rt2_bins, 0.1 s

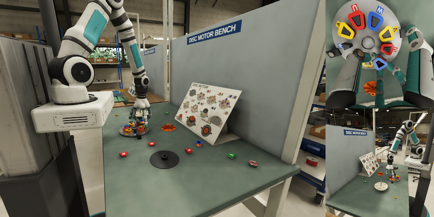R 308 288 52, -6 2 -100, 85 53 -4, 31, tips 0 -23 146, 90 -29 145, 14 19 146, -13 19 146, -89 -29 145. Base. Camera 280 -595 389, 18 94 -28, 98 -19 -1

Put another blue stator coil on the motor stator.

0 128 128 128 129 128 128 229 128 128 128 128 128 128 128 128 128 128 128 128 128 128 128 128 128 128
